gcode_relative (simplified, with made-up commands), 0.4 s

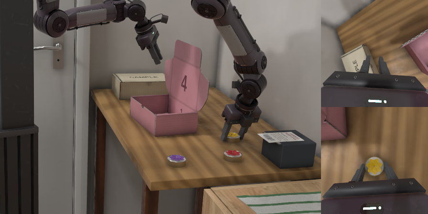R 558 -187 18, 6 40 -91, 99 -17 -1, 53. L 566 278 178, 46 -8 -88, -69 -66 -30, 24. Base. Camera -569 -1399 581, 55 79 -28, 83 -55 6

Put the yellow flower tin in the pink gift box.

T1 G91 G1 X-0.3 Y0.2 Z61.3 A-0.3 B-0.4 C0.0 S49.1
T2 G91 G1 X0.1 Y0.0 Z-0.1
